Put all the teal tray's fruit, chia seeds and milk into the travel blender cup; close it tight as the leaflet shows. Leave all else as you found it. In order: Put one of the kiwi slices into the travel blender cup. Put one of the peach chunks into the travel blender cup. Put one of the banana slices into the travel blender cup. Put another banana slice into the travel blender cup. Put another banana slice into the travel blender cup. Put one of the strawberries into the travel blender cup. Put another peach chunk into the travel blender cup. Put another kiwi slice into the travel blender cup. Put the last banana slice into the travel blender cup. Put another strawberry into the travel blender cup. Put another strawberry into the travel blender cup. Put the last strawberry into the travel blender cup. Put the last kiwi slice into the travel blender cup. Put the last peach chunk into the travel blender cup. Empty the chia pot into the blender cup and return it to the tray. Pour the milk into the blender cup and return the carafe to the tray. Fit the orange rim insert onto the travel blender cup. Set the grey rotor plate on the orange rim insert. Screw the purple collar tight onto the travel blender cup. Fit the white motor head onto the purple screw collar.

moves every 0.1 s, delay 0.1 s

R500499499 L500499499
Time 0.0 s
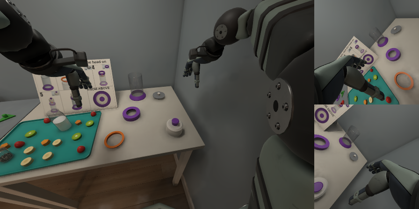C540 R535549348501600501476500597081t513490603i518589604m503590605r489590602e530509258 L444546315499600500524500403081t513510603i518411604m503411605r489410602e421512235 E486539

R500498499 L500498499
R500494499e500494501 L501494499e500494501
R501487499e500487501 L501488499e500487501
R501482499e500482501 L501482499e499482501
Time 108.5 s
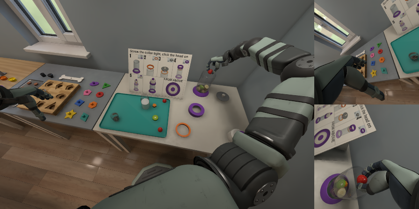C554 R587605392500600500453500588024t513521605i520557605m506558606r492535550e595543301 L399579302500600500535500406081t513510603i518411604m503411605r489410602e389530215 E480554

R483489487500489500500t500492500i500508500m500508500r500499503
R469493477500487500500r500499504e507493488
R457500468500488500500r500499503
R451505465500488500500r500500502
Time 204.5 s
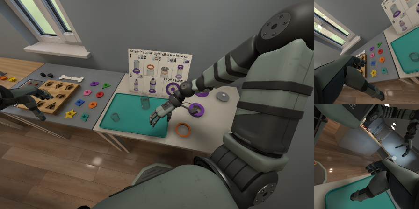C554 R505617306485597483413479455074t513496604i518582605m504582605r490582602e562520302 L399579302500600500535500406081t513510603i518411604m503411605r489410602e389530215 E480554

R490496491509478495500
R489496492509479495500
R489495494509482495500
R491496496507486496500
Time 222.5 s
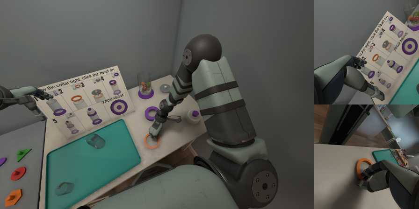C554 R500650302500600500439500421008t513527605i520548606m506546606r491534556e529537314 L399579302500600500535500406081t513510603i518411604m503411605r489410602e390530215 E480554

Rt500509498i499498499m499497498r500500498
Rt501514496i499498498m499494498
Ri499496499r500500497
Ri499494498m500493497
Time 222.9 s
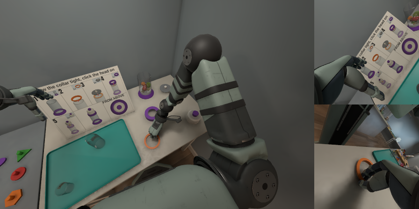C554 R500650302500600500439500421006t513529604i520547605m505547606r491534554e529537314 L399579302500600500535500406081t513510603i518411604m503411605r489410602e390530215 E480554

Rr500500498
Rr500500498
Rr500500498
hold
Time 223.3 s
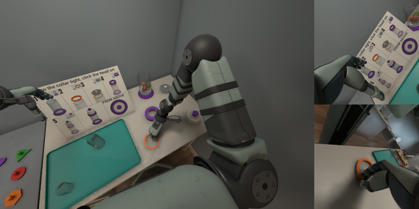C554 R500650302500600500439500421006t513529604i520547605m506547606r491534551e529537314 L399579302500600500535500406081t513510603i518411604m503411605r489410602e390530215 E480554

Rr500500498
hold
hold
Ri499495498r500501498
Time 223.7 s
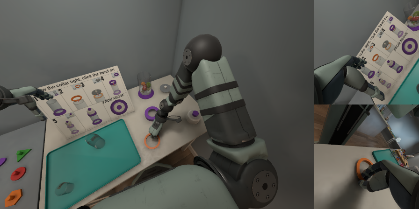C554 R500650302500600500439500421006t513529604i520547605m506547606r491534549e529537314 L399579302500600500535500406081t513510603i518411604m503411605r489410602e390530215 E480554

hold
R501494500500502500500
R501486501500506500500
R500476504500510500500r500501499
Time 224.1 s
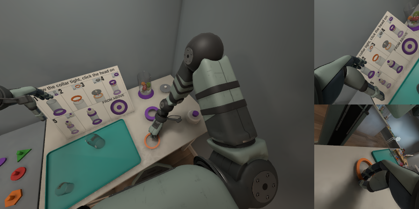C554 R500648302500600500437500422006t513529604i520547605m506547606r491535548e530536313 L399579302500600500535500406081t513510603i518411604m503411605r489410602e390530215 E480554

R498467509500514500500
R497462516500517500500
R495462524500518500500
R494463532500518500500
